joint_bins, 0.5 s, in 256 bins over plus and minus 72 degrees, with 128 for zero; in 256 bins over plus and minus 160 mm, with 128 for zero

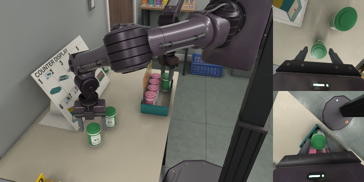R joints 96 27 -122 122 -62 -10 122, 326 -92 95, 0 0 -100, -86 50 0, 53. L joints 99 66 -126 97 -62 0 -119, 442 388 83, 0 0 -100, -85 -52 0, 74. Torso joints 843. Base. Camera -20 898 712, 39 -73 -57, -89 -46 0

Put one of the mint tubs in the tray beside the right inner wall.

126 127 127 126 129 127 127 158 128 128 128 128 128 128 128 107 128 128 128 128
